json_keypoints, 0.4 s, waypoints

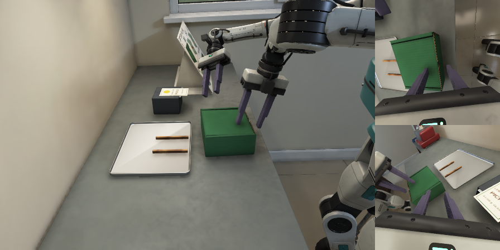R 596 -195 110, -4 81 -59, 85 -28 -45, 44. L 443 -47 76, 24 7 -97, -93 -27 -26, 60. Base. Camera 433 732 523, 23 -83 -51, -97 -24 -5
{"right": {"points": [600.6, -292.2, 180.1, 568.2, -186.0, 124.3, 622.8, -204.1, 95.4]}, "left": {"points": [413.9, -56.1, 192.1, 406.1, -57.9, 65.9, 480.5, -36.5, 86.4]}, "base": [0.0, 0.0, 0.000]}

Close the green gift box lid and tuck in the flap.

{"right": {"points": [602.3, -327.8, 160.7, 607.0, -206.9, 132.1, 638.8, -236.6, 84.5]}, "left": {"points": [414.4, -56.0, 190.7, 406.1, -57.8, 64.5, 480.5, -36.5, 84.7]}, "base": [0.1, 0.0, 0.000]}
